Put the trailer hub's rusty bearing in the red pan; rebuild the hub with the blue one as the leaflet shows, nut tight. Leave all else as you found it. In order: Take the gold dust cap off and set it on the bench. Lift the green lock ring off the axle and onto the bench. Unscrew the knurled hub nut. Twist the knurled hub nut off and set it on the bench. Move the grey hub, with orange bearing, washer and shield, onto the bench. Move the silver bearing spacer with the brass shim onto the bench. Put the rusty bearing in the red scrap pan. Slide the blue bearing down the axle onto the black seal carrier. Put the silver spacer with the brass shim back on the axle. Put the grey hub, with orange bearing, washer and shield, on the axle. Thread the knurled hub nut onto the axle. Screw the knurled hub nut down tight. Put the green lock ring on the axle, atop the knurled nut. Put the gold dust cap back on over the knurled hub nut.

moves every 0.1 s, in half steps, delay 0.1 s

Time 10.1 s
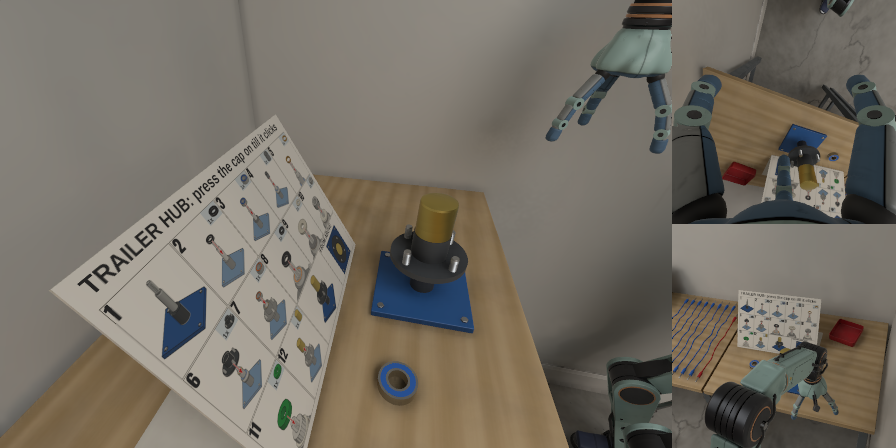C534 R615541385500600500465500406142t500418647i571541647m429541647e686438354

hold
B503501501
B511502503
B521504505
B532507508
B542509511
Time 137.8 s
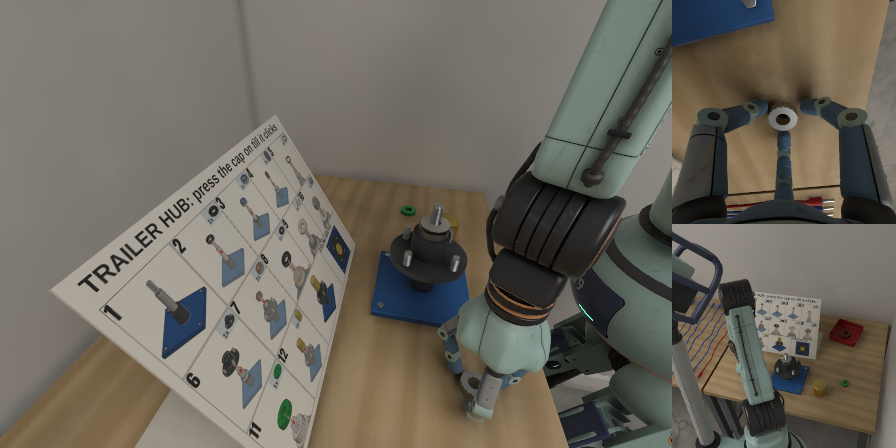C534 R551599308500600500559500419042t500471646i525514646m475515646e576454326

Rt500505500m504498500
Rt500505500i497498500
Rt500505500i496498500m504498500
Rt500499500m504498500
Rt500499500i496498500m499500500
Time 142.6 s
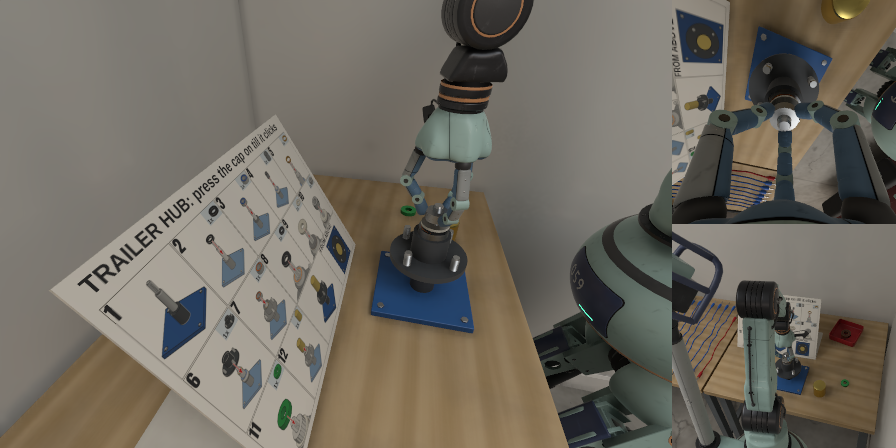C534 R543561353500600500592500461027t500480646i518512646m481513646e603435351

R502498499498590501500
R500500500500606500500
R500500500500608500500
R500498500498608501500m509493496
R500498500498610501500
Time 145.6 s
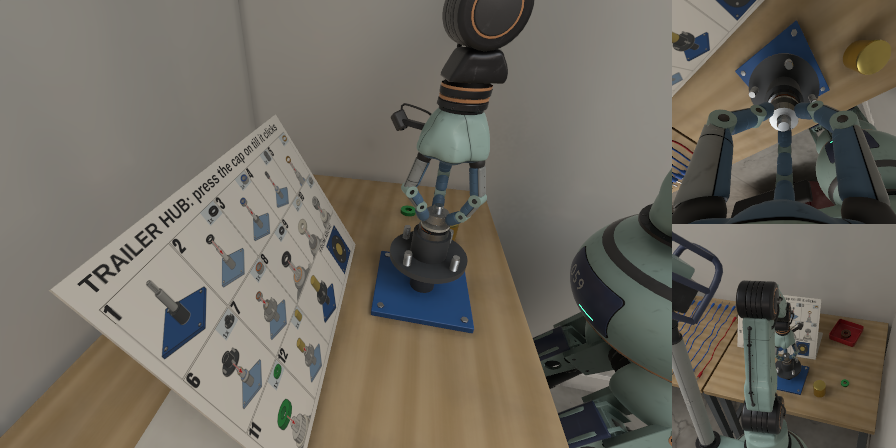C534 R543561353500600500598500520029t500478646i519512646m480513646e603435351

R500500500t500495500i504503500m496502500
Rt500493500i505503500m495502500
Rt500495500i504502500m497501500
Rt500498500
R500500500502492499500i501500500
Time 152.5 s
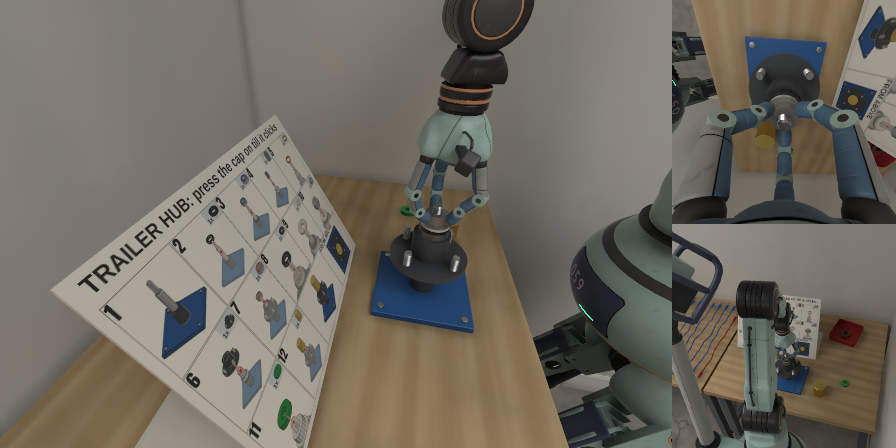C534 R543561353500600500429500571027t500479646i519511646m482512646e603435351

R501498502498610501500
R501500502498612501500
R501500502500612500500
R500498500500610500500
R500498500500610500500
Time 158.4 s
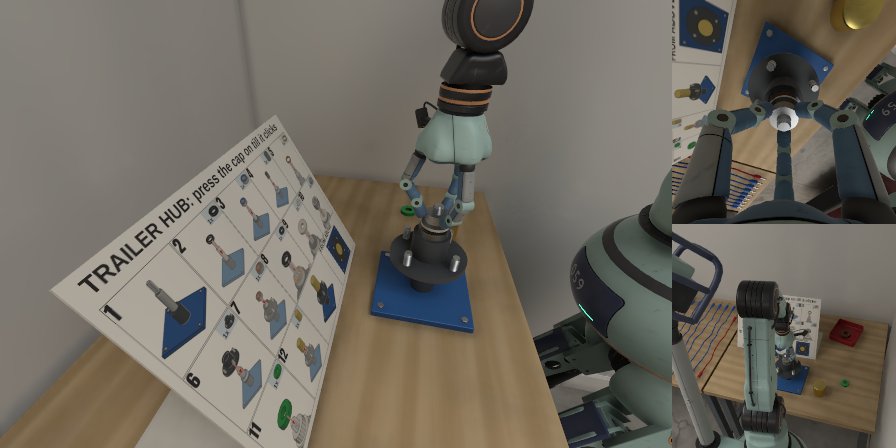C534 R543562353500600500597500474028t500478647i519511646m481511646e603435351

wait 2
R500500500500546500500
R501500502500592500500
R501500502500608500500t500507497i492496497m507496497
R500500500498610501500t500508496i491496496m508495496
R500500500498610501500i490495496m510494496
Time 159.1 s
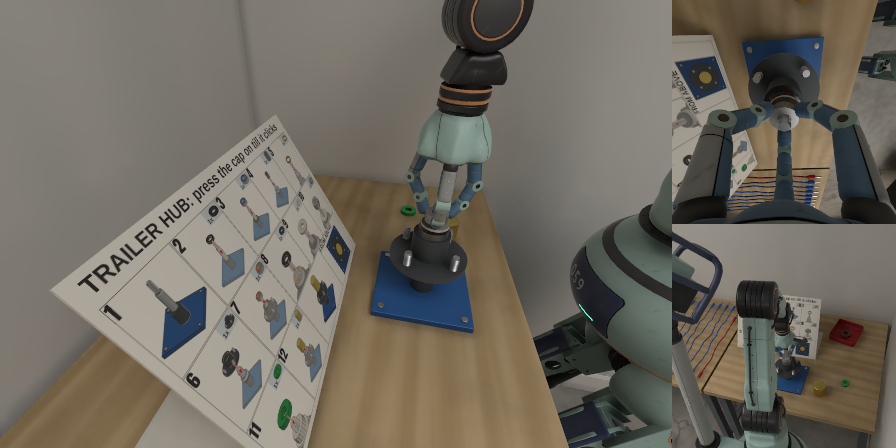C534 R543562353500600500554500416028t500479646i519511646m481512646e603435351

R502498499500612500500t500509496i489494495
R502498499500612500500
R500500500498610501500i490495495m510494495
R500500500498612501500
R500498500499610498500
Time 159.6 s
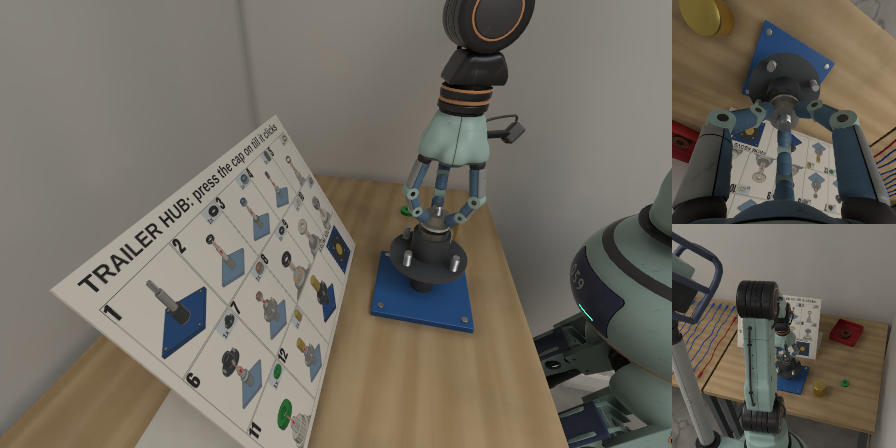C534 R543562353499600500453500412027t500479646i519511646m481511646e603435351

R500498500499610498500
R500500500498612501500
R502498499498610501500
R500498500500612500500
R500500500500612500500
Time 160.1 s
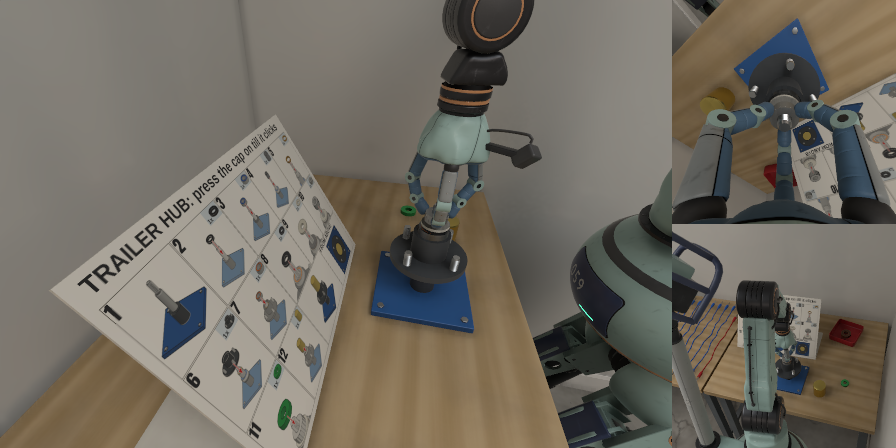C534 R543562353500600500401500485028t500479646i519511646m481512646e603435351

R500498500498610501500
R500498500498610501500
R500500500500610500500
R500498500500610500500
R500498500498612501500
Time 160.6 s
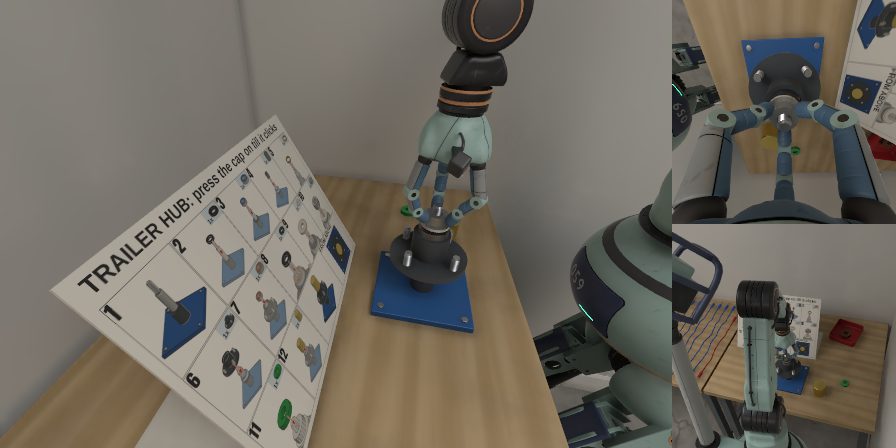C534 R543562353500600500445500584028t500479646i519511646m481512646e603435351

R500500500498612501500
R500498500500612500500
R500498500500612500500i489496496
R500500500500610500500
R501498502500610500500
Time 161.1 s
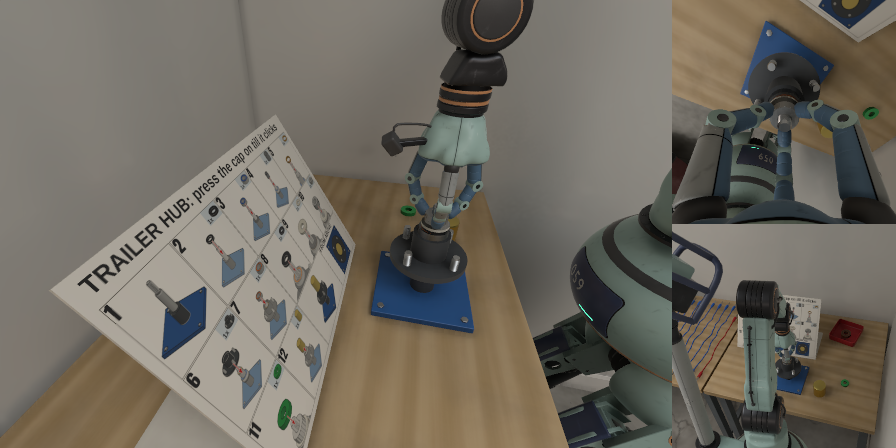C534 R543562353500600500545500589028t500479646i519511646m481511646e603435351

R501498502500610500500
R501500502500610500500
R501500502500604500500t500507498i491497497m508496497
R501498502500566500500t500502499i497499499m503499499
Rt500499500i501501500m499501500
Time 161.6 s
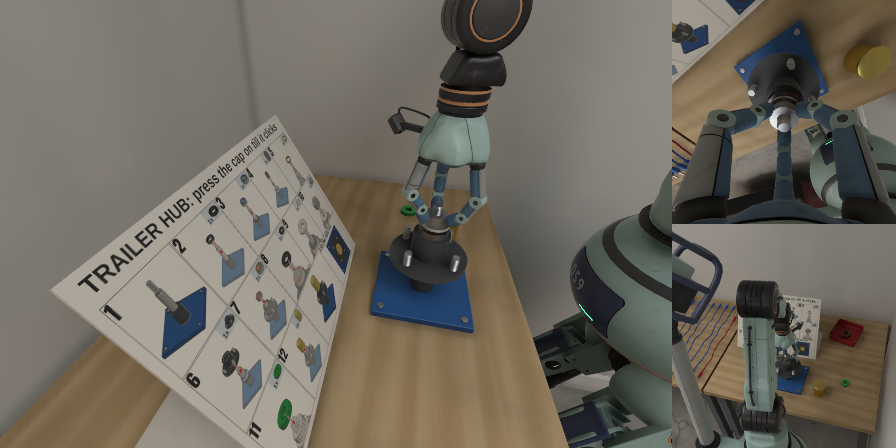C534 R543562353500600500598500521028t500478647i519511646m481511646e603435351

Rt500497500i503502500m497502500
R500500500500500500500t500496500i504503500m496502500
Ri504502500
Rt500497500m499501500
R500500500i502501500m499501500
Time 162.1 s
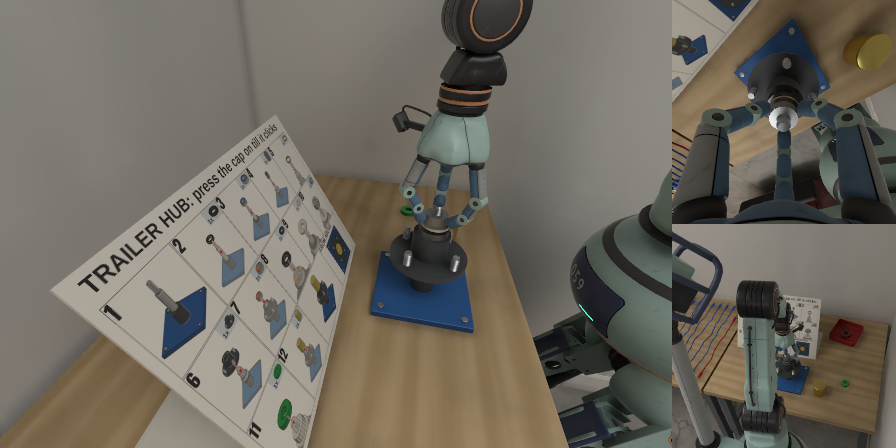C534 R543562353500600500598500519038t500473647i523514646m477514646e603435351

R500500500500492500500
R500500500500454500500t500499500m499500500
R500500500500412500500
R500500500500394500500m499500500
R500500500500390500500
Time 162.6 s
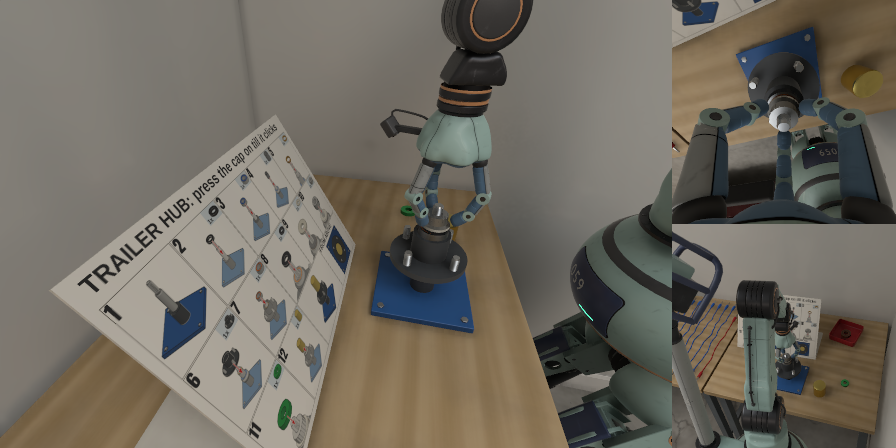C534 R543562353500600500574500567041t500471647i524514647m476514646e603435351

R500500500500390500500
R500500500501390502500
R500500500501390502500
R500500500502388499500
R500500500502388499500
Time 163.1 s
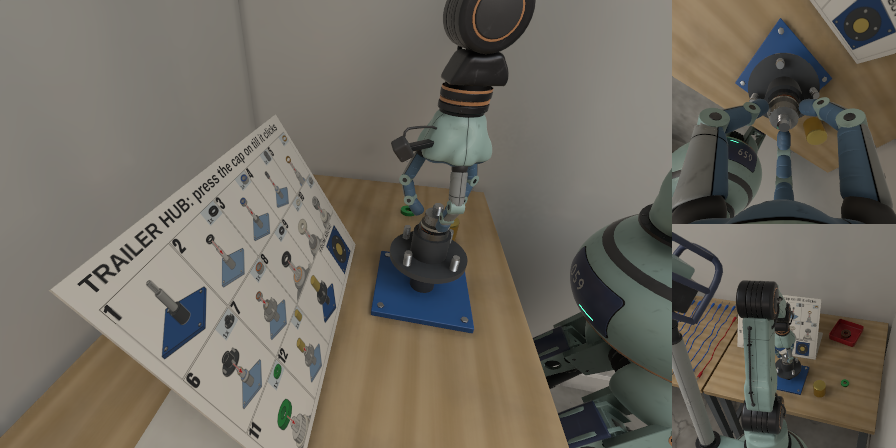C534 R543562353499600500490500599041t500471647i524514647m475514646e603435351

R500500500500390500500
R500500500500390500500
R500500500502390499500
R500500500502390499500
R500500500502390499500
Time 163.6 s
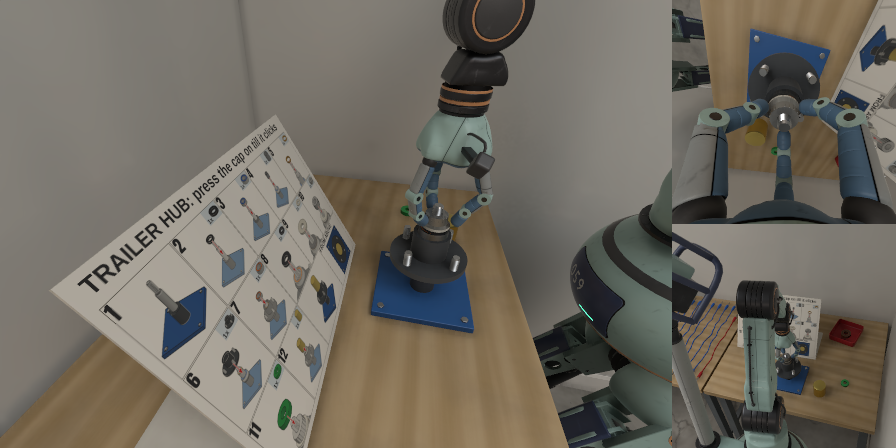C534 R543562353500600500409500541041t500471647i524514647m475514646e603435351

R500500500500390500500
R500500500500390500500
R500500500502390499500
R500500500502390499500
R500500500502390499500
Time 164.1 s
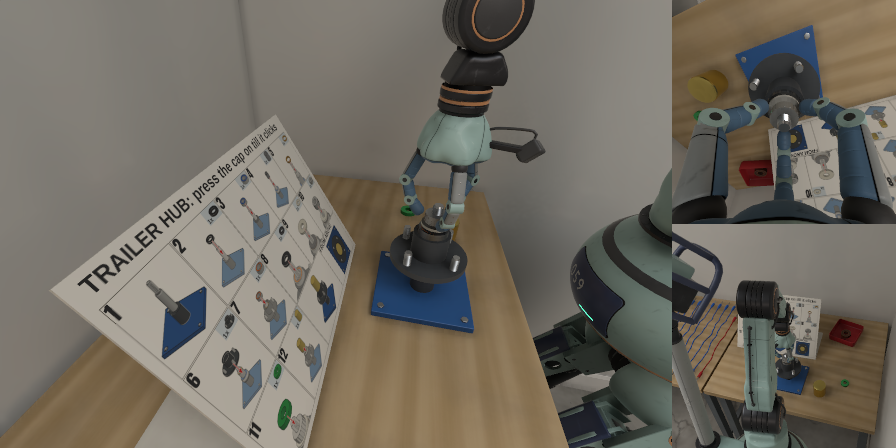C534 R543562353500600500419500442041t500471647i524514647m475514646e603435351

R500500500500390500500
R500500500500390500500
R500500500500388500500
R500500500502388499500
R500500500502390499500
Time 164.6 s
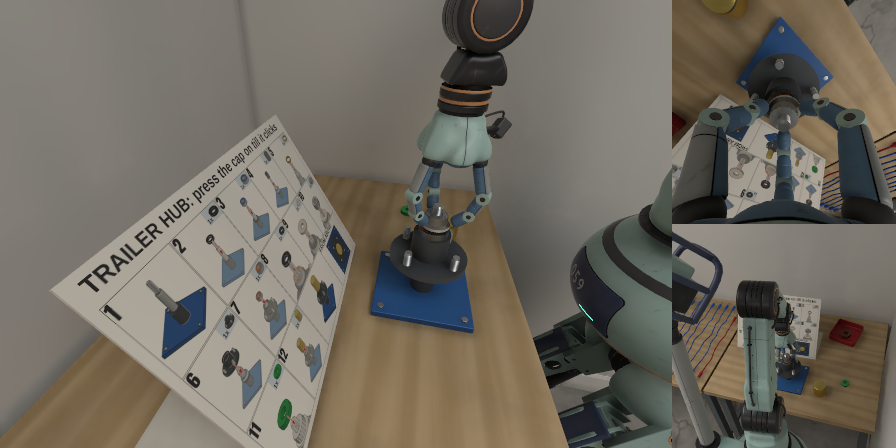C534 R543562353500600500519500402041t500471647i524514647m475514646e603435351

R500500500500390500500
R500500500500390500500
R500500500501390502500
R500500500501396502500
R500500500500436500500
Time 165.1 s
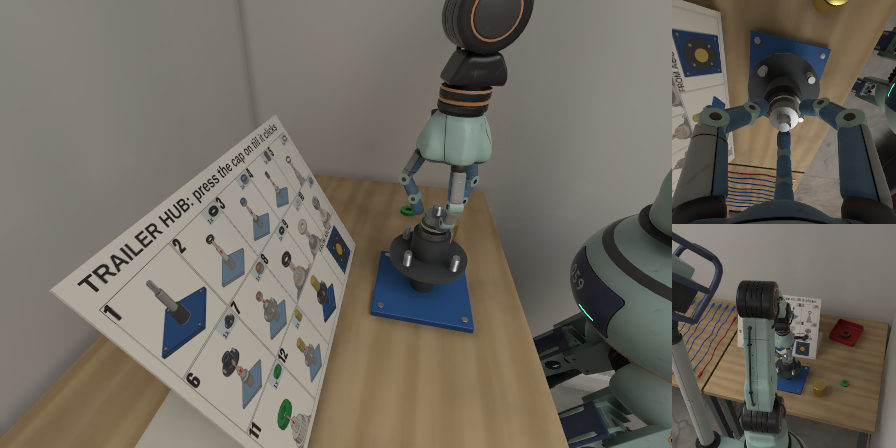C534 R543562353500600500590500457041t500471647i524514647m475514646e603435351

R500500500500478500500
hold
Rt500505500i496497500m504498500
hold
Rt500505500i496497500
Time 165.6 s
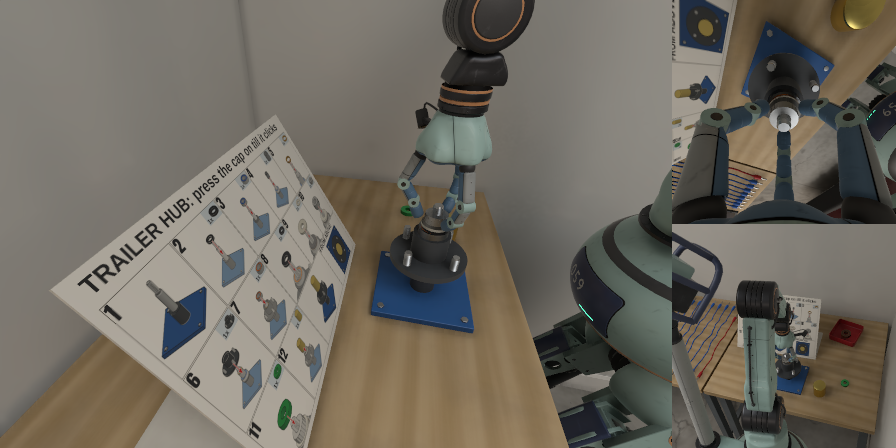C534 R543562353500600500597500474035t500475647i522513647m478513646e603435351

Rt500505500i496498500m504498500
Rt500505500i496498500
Rt500501500i500501500m504498501
Rt500503498i497498498m502499499
Rt500506497i492495496m506496497
Rt500508497i491494496m507496496
hold
Ri492495497
Rm506496497
hold
R500500500500508500500
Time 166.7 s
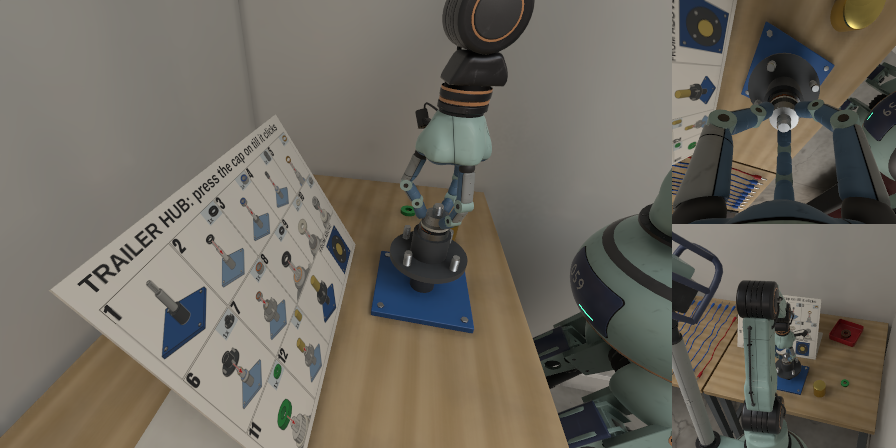C534 R543562353500600500597500474028t500479647i520511646m481511646e603435351

R500500500500546500500
R500500500500586500500
R500500500500606500500
R500500500497610500500t500508497i490494496m508494496
R500500500498612501500t500509496i489494495m509493495
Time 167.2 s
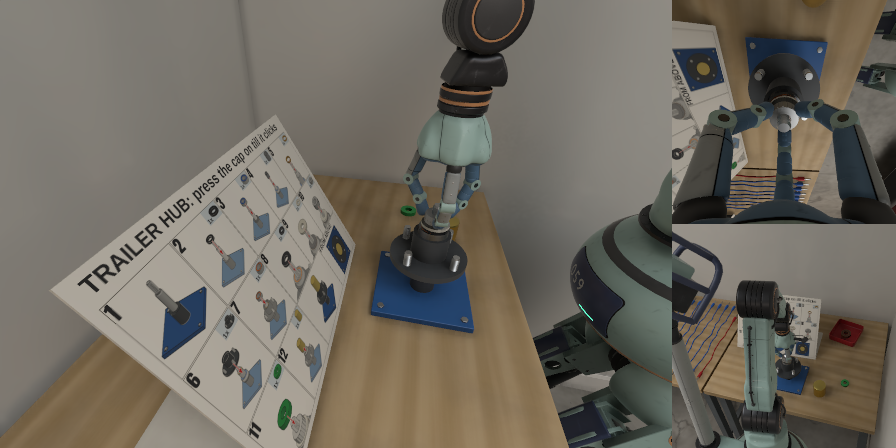C534 R543562353500600500562500421028t500479647i520511646m481512646e603435351

R500500500500610500500
R500500500500610500500i489493495
R500500500498610501500
R500498500498612501500
R500498500497610500500
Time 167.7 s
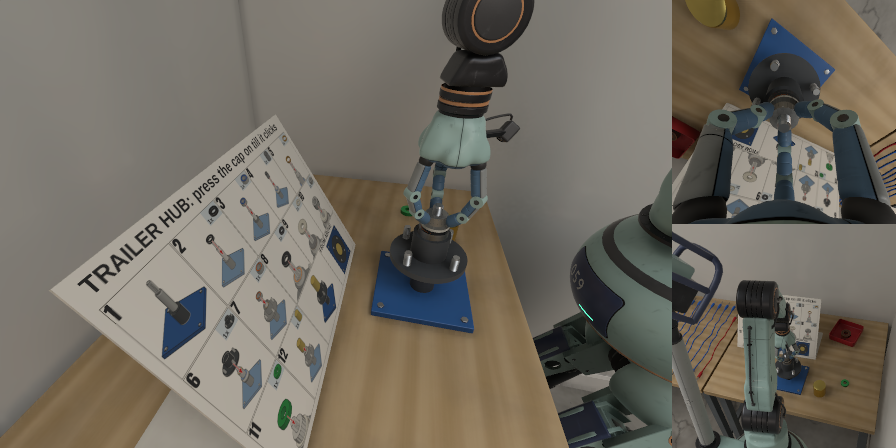C534 R543562353499600500463500407028t500479646i519511646m482511646e603435351

R500500500500610500500
R500500500500612500500
R500498500498612501500
R500500500498612501500
R500500500500612500500
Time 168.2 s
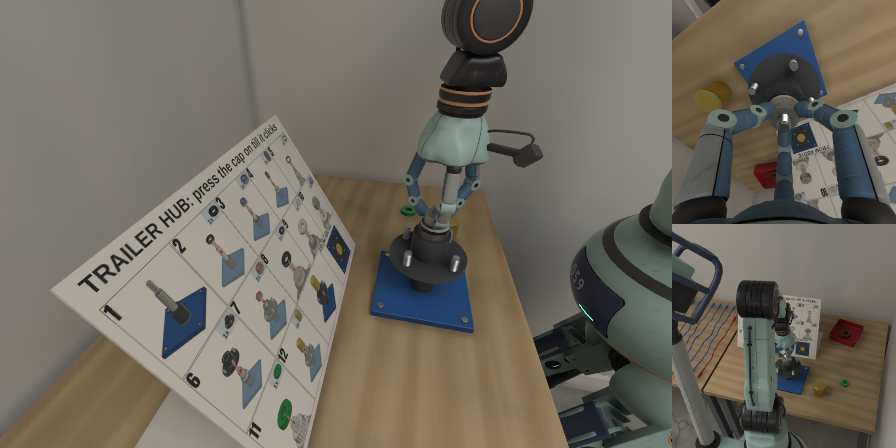C534 R543562353500600500403500474028t500479646i520511646m482511646e603435351

R500498500500610500500
R500500500498610501500
R500500500498610501500
R500498500500610500500
R500500500500610500500
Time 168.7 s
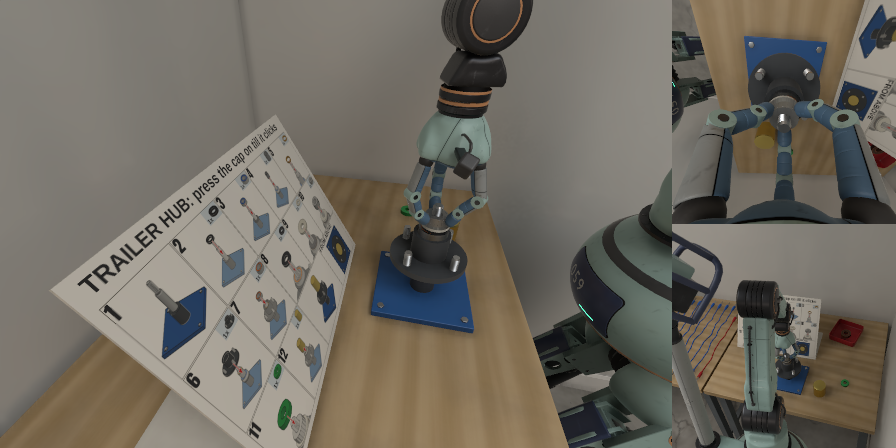C534 R543562353500600500429500571027t500479646i520511646m482511646e602435351

R500500500498612501500
R500498500498612501500i489494495m508492496
R500498500500610500500
R500500500500610500500
R500500500500612500500
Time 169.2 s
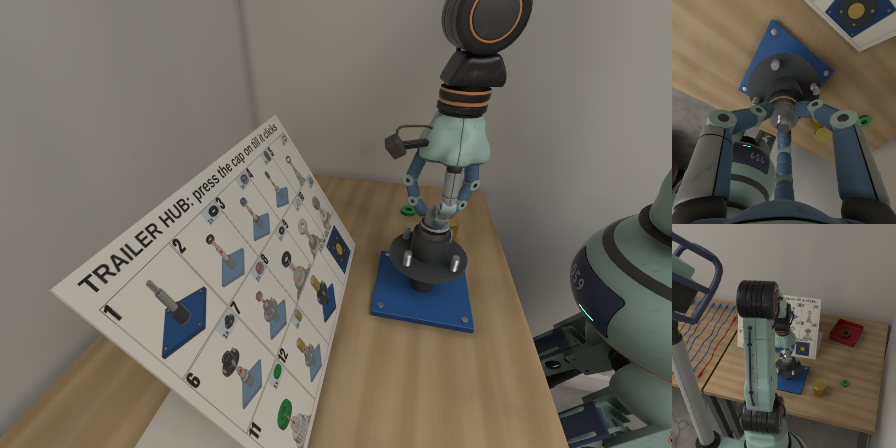C534 R543562353500600500525500597028t500479646i519511646m481511646e602435351

R500498500500610500500
R500500500500610500500
R500500500500604500500t500507498i492495497m507494497
R500498500500564500500t500502499i497498499m502498499
R500500500500524500500t500499500i501501500m499501500
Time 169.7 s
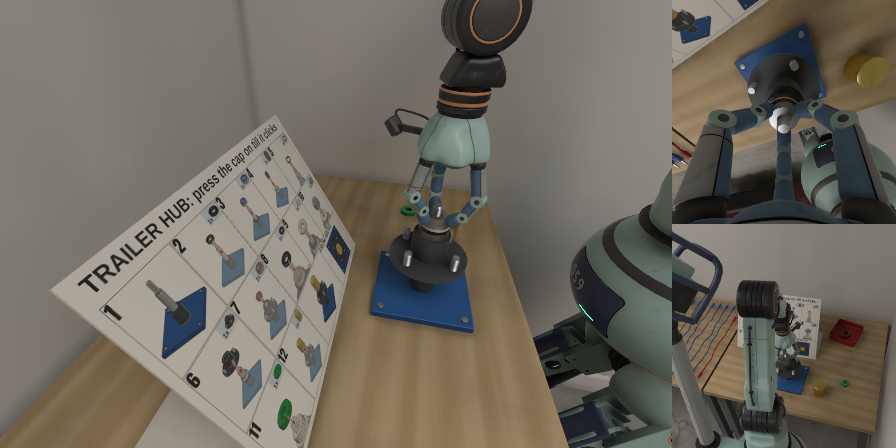C534 R543562353500600500597500524028t500479647i519511646m481511646e602435351

R500500500t500497500i503502500m497501500
Rt500495500i504503500m496502500
Rt500494500i505503500m495502500
Ri503501500m497502500
Rt500498500
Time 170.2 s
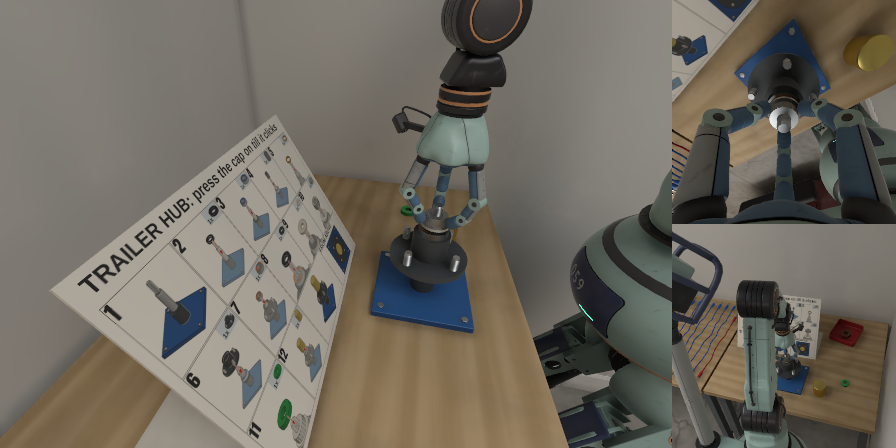C534 R543562353500600500598500519040t500472647i524514647m476514646e602435351

R500500500500492500500
R500500500500454500500
R500500500500414500500
R500500500500396500500
R500500500500394500500
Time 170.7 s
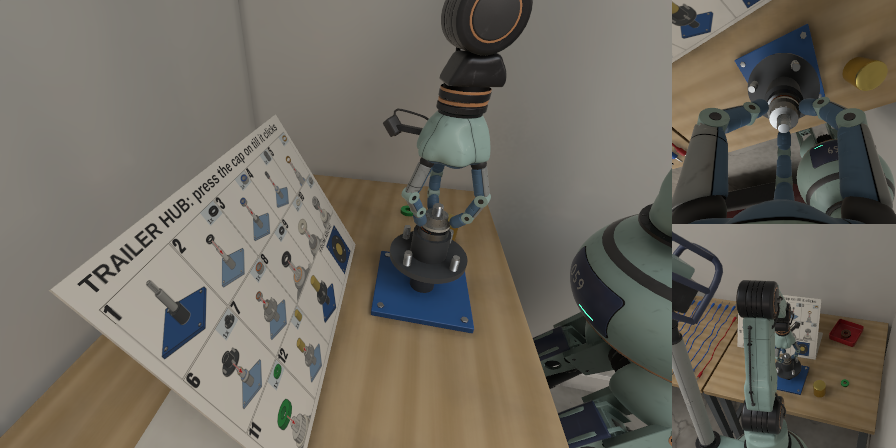C534 R543562353500600500581500559041t500471647i525514647m476514646e602435351

R500500500500392500500
R500500500500390500500
R500500500500392500500
R500500500502390499500
R500500500503392500500
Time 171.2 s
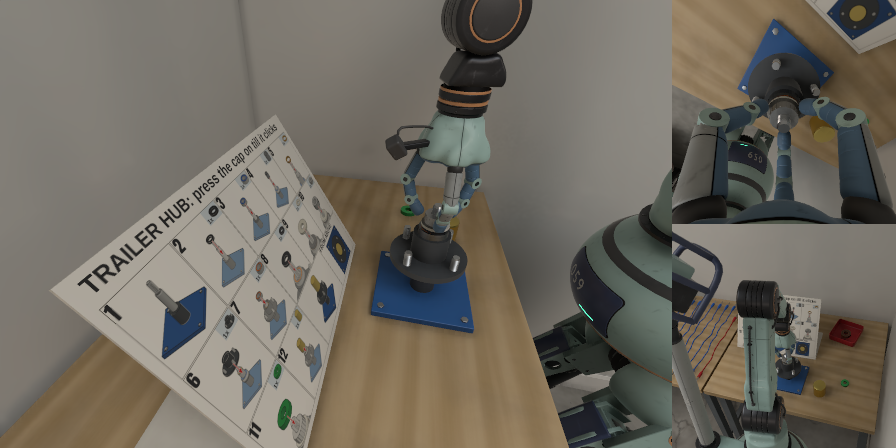C534 R543562353500600500502500600041t500471647i525514647m476514646e602435351

R500500500500390500500
R500500500500392500500
R500500500500392500500
R500500500502392499500
R501500502502392499500
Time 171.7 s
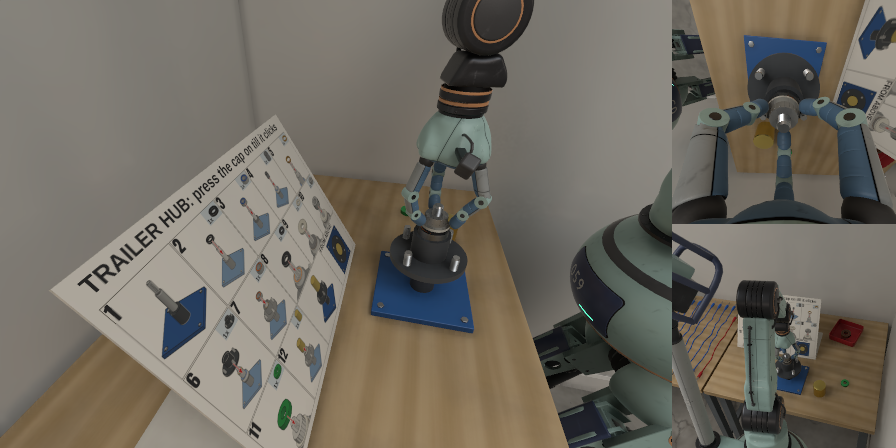C534 R543562353500600500411500545041t500471647i525514647m476514646e602435351

R500500500500392500500
R500500500500392500500
R500500500502390499500
R500500500502390499500
R500500500500392500500
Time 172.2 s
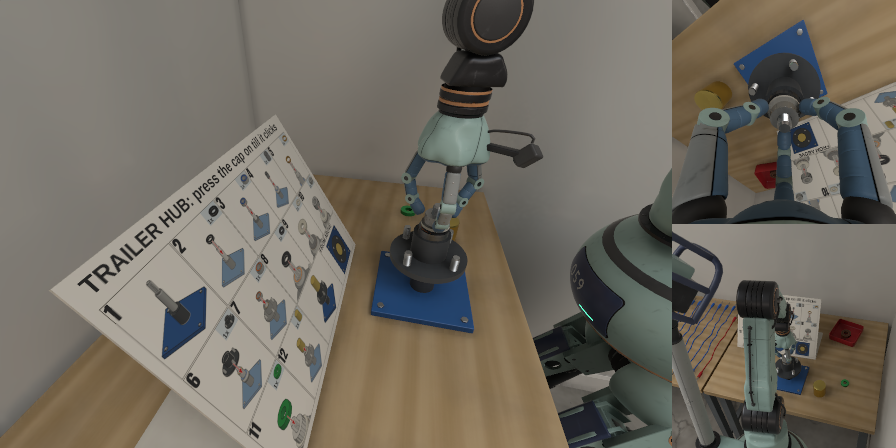C534 R543562353500600500410500456041t500471647i525514647m476514646e602435351

R500500500500392500500
R500500500502392499500
R500500500502400499500
R500500500500436500500
hold
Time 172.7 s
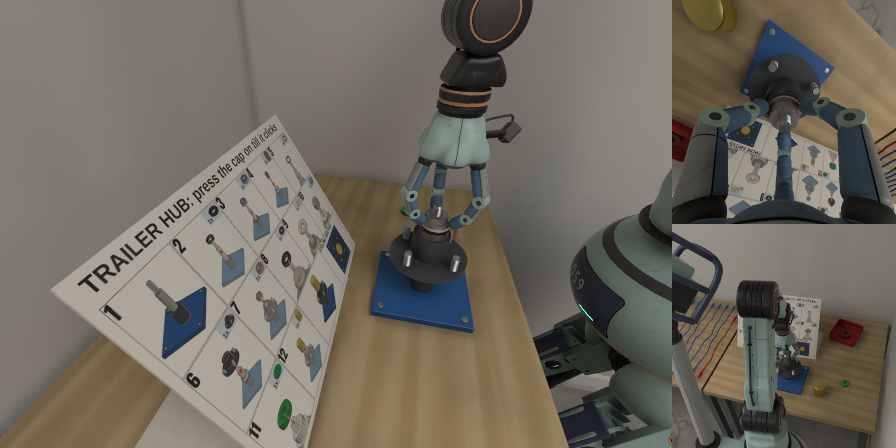C534 R543562353500600500488500401041t500471647i525514647m476514646e602435351

hold
Rt500505500i495498500m504498500
R500500500500500500500
Rt500505500i495498500m504498500
Rt500505500i496497500m504497500
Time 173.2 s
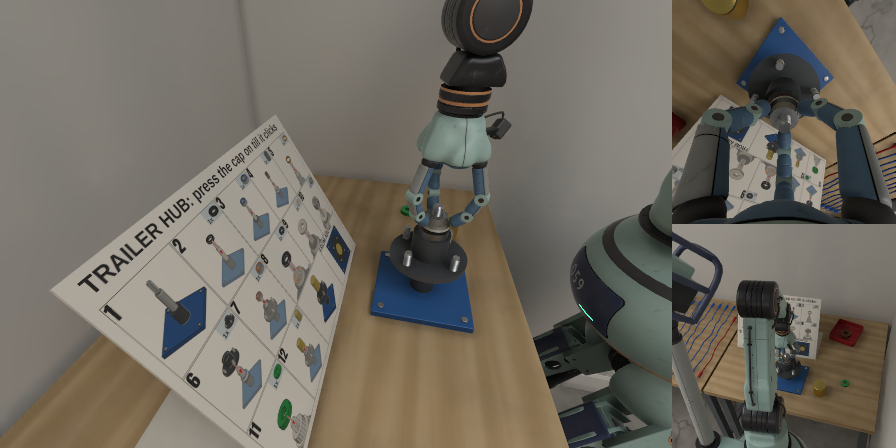C534 R543562353500600500498500400035t500475647i522513647m478513646e602435351

Rt500505500i496497500
Rt500501500i498499500m499500500
Rt500503498i496497498m504497498
Rt500507497i491495496m509495496
Ri492495496
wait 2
Rt500513494i484491491m516491492
R500500500500508500500t500522488i473484482m527484483
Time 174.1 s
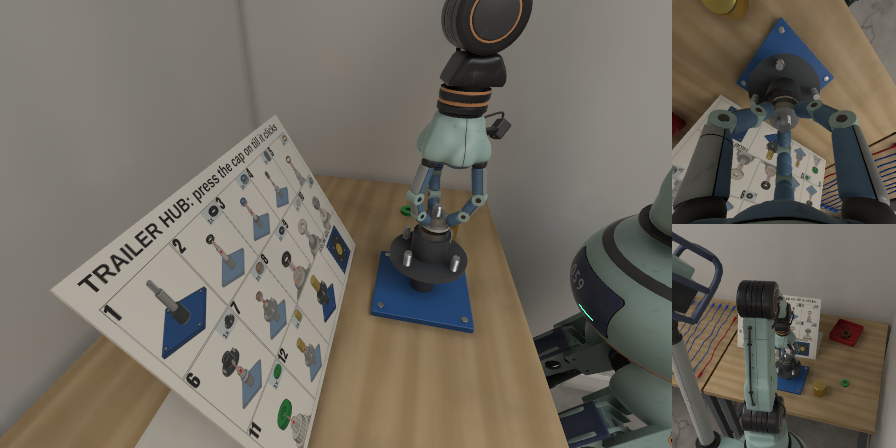C534 R543562353500600500498500400028t500479647i518511647m480512646e602435351

R500500500500546500500t500528483i466480474m534480475
R500498500500586500500
R502498499500606500500t500529482i464480471m535480473
R502498499500608500500t500532479i461478466m538479468
R502498499498608501500t500535476i458476461m541477463
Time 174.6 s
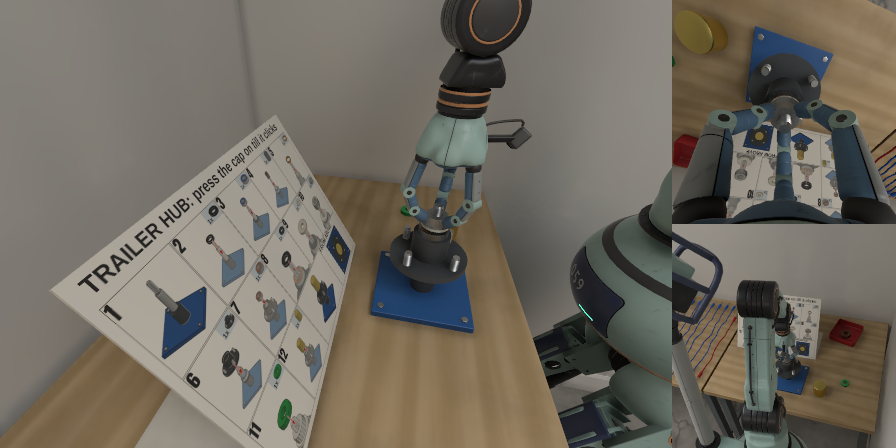C534 R543562353500600500439500421025t500480646i518510646m482510646e602435351

R500498500498610501500t500536475i457475458m542476460
R499498498500610500500
R499498498500610500500
R499498498498610501500
R500498500498606501500
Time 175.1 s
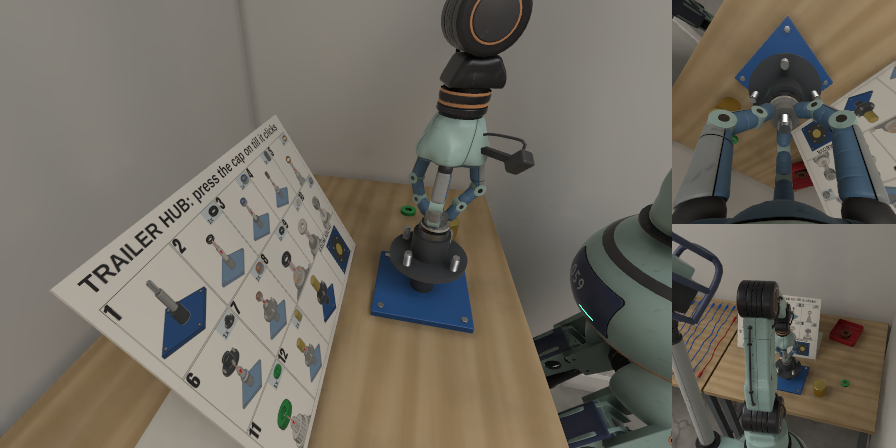C534 R543563353500600500401500511025t500481645i518510646m482510645e602435351

R499498498500590500500
R499498498500572500500
R497498497500564500500i454479458m538474462
R496498498500562500500i452481458m536473463
R495498497501564502500i450483458m533471464
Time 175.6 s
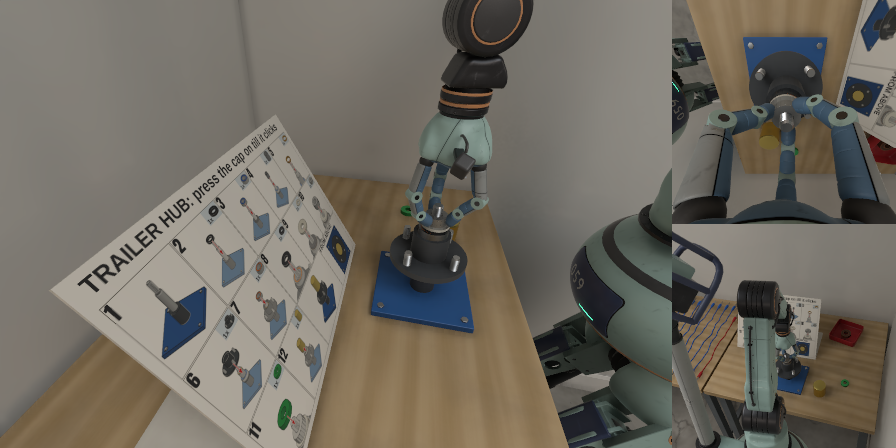C534 R544563354500600500430500572025t500481645i523506646m488514645e602435351

R495498497501560502500
R493496498501538502500t501536474i449486455m531467464
R498496501t501535475i451489458m532465462
R500496503498502501500t501535475i452491459m532463461
hold
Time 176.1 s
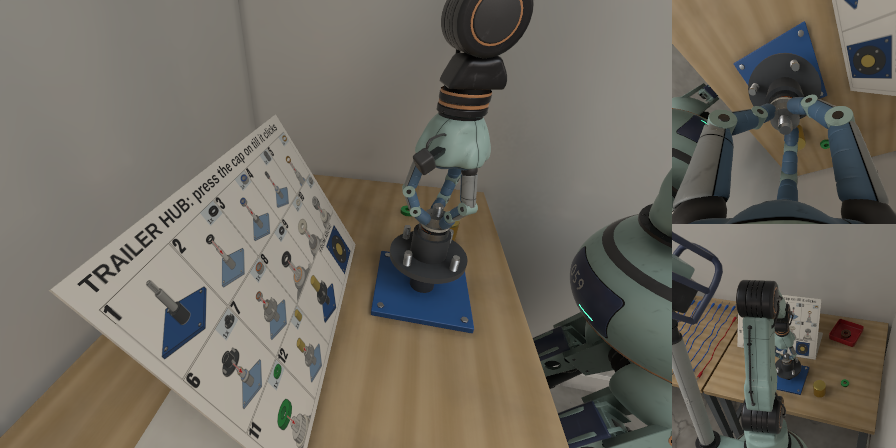C534 R543563353500600500464500593024t500482645i520501645m489518645e602435351

Rt501535476i451492459m531462461
Rt501530481i452493462m530462464
Rt501522489i462497479m521469480
Rt501498503i483508497m501482498
Rt500461507i524526508m465508508
Rt500443502i543531504m452522504
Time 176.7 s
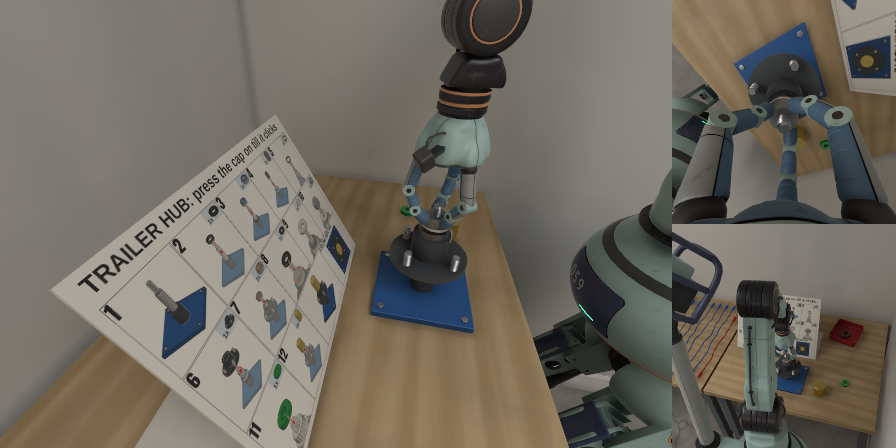C534 R543562353500600500464500593027t500478648i520503646m486516647e602435351

Rt500454500i542527501m455524501
Rt500473495i532519495m467518494
Rt500488496i517512494
Rt500492497i510507496m491504496
Rt500495498i504503498
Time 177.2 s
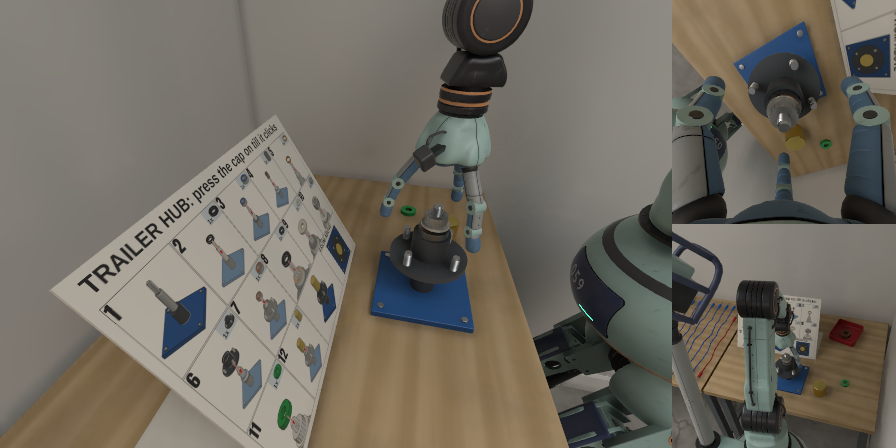C534 R543562353500600500464500593142t500420648i568539648m431540648e603435351

Rm499501499
R500498500t500499500
R500480500t500501500
R500460500t500502501i499499501m501499501
R500452503500498500500t500506502i494496503m507496503
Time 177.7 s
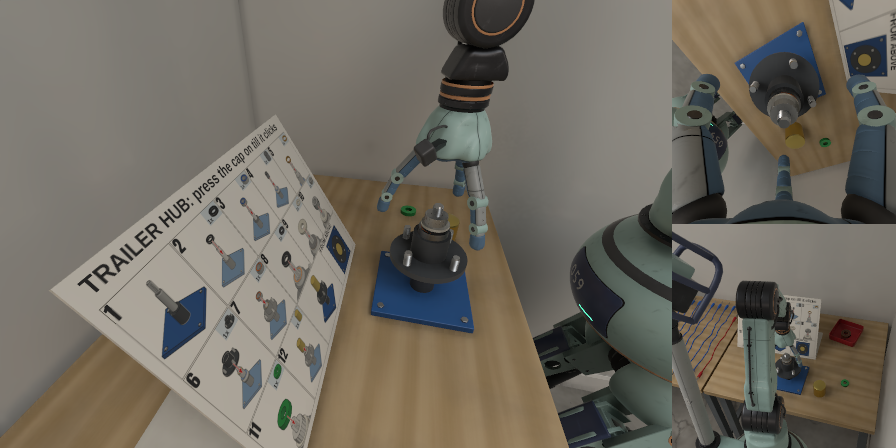C534 R543558353500600500464500593142t500418647i571541647m429541647e606434351

R501458507500494500500t500505500i497498500m503498500
R501472523502492499500t500513504i483490505m517490505
R503488537502490499500t500501499i500500498m500500498
R504502541500490500500t500501499i501501498m499501498
R503508543500488500500t500506501i492496501m508495501
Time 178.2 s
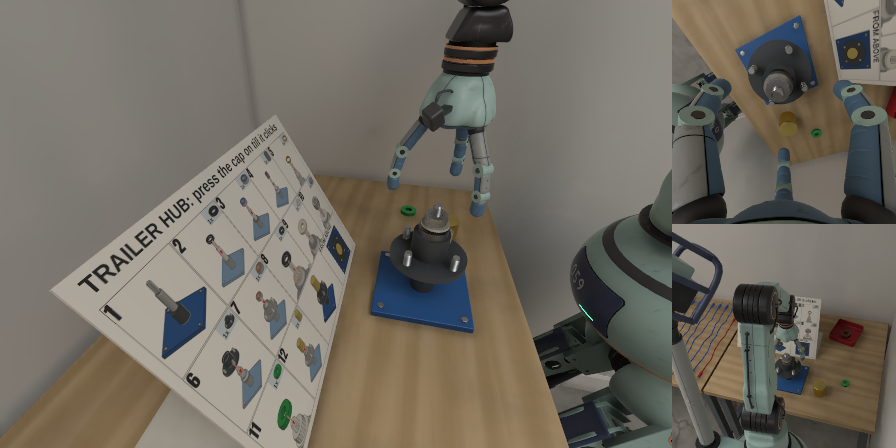C534 R544552359500600500458500591128t500426649i561535649m439535649e610433351

R504512541502488499500t500501498i500500498m500500498
R504514541502488499500t500507500i491495501m509495501
R503516540500488500500t500521500i474485499m526485499
R503516540501490502500t500503499i500500498m500500498
R504518541501490502500t500498499i505503498m495503498
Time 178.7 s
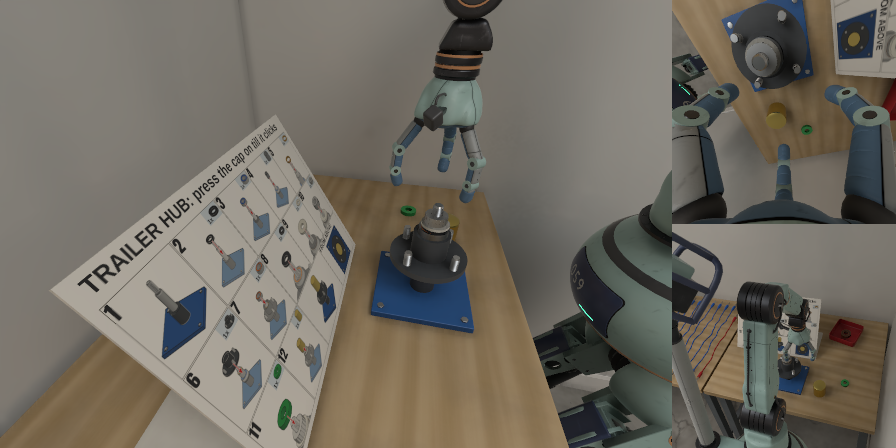C534 R545555370500600500448500585093t500441649i545526649m455526649e608434354

R503518540500488500500t500497499i506503499m494504499
R503518540502488499500i500500499m500500499
R505520539502488499500t500504499i499499499m501499499
R503520537501488502500t500509500i493496500m508495500
R503520537501490502500t500503499i498499499m502499499
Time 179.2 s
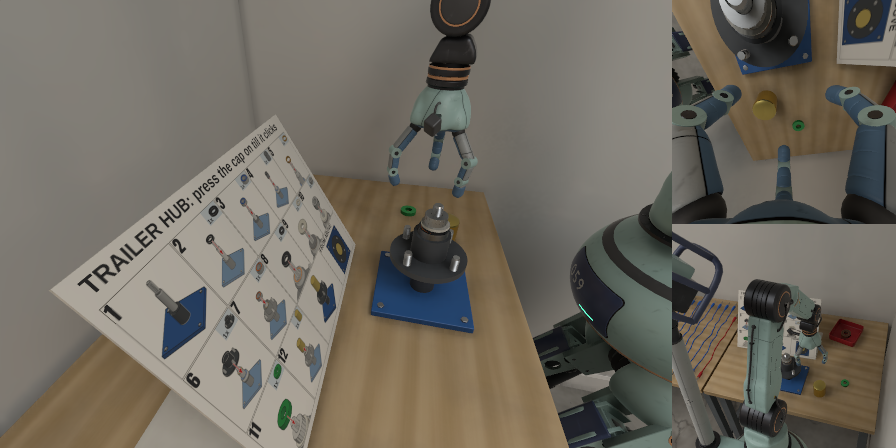C534 R546561382500600500438500578101t500441647i551529647m450529647e602436359

R505520539500490500500t500509500i488493500m512493500
R505520539502488499500t500500499i499499500m500500499
R503522537502488499500t500502500i495497500m505497500
R503522537500488500500t500512499i483490497m517490497
R503524537501488502500t500501500i497498499m503498500
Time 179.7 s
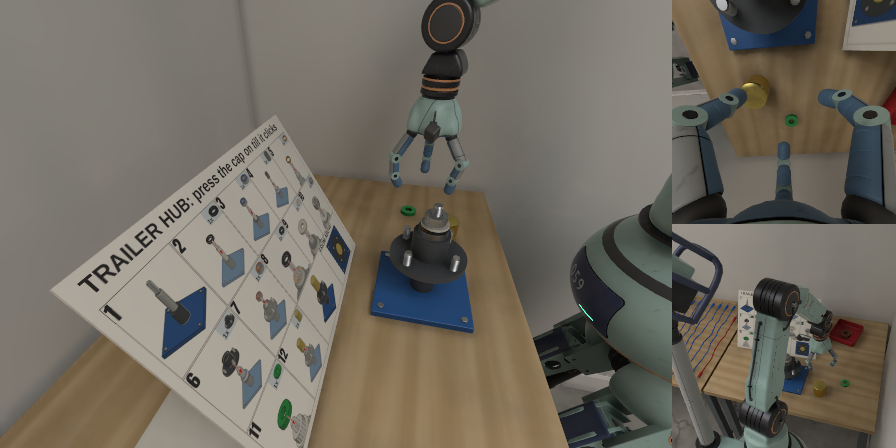C534 R547566391500600500431500572087t500446647i543525647m457525647e598438363

R503524537501490502500t500511499i488494498m511494498
R503522537500490500500t500498500i508505501m492505501
R505524536502488499500t500502500i504503501m496503501
R503526534502488499500
R503526534500488500500i499499500m501500500
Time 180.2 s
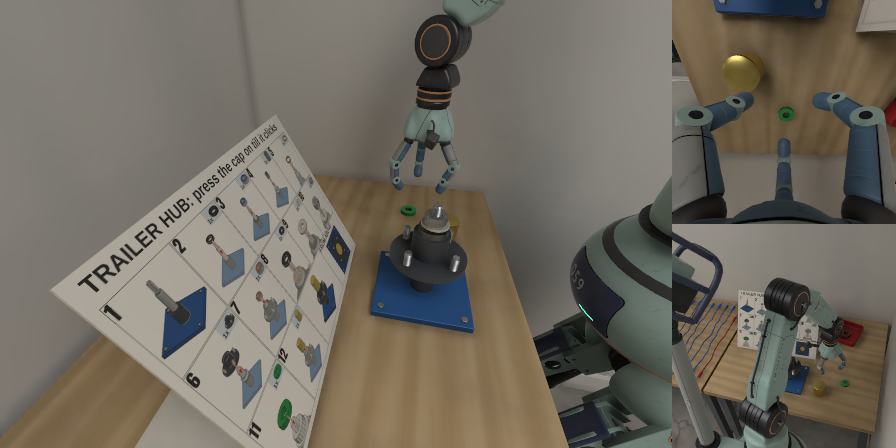C534 R548573401500600500423500564076t500454646i539523647m461523647e594442369

R502526536501488502500t500508499i488493498m512493498
R503526534501490502500t500504498i496497496m504497496
R504528531500490500500t500504497i498499497m502499497
R504530531502488499500t500510497i490494497m510494497
R502532530502488499500t500502497i499500495m501499495
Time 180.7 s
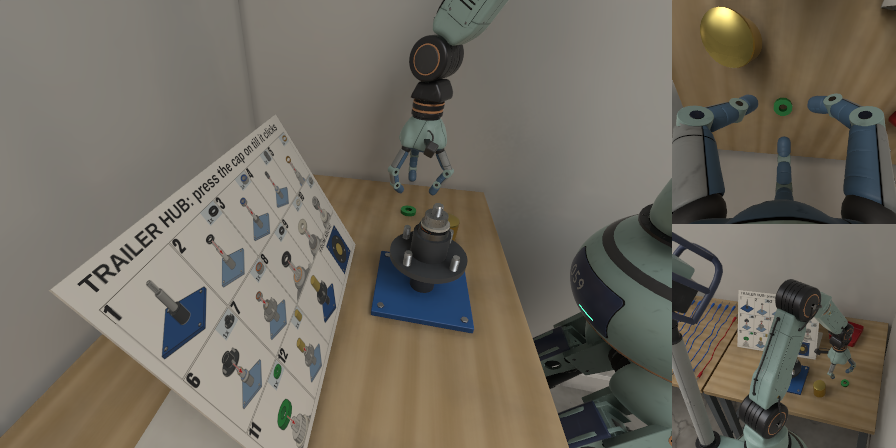C534 R549580410500600500417500555063t500460644i533519643m467519643e589447376

R501532528501488502500t500502494i500500494m500500494
R503534524501488502500t500499495i503502495m497502495
R503538521500490500500t500502495i499499495m501500495
R502538517500490500500t500502497i497498495m503498495
R501534510500490500500
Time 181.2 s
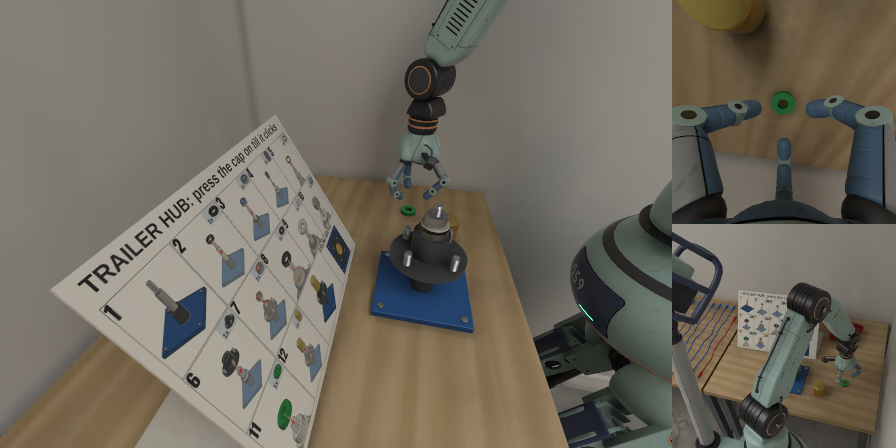C534 R549590417500600500411500546053t500465637i529517636m471517636e584454384

R501520504t500502498
R500506500t500504497i498499499m502499499
R500500500t500507499i490494495m510494495
Rt500499501i501500500m499500500
R500502500t500499500i501500500m499500500
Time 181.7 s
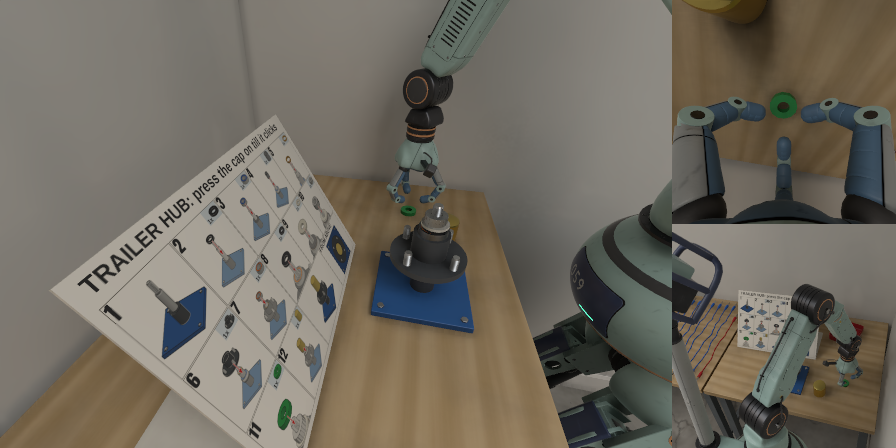C534 R549594418500600500410500543039t500470634i523513631m477513631e582457386

R500514500t500498498i505503502m495503502
R499526498
R499532498
R500532500
R498526501
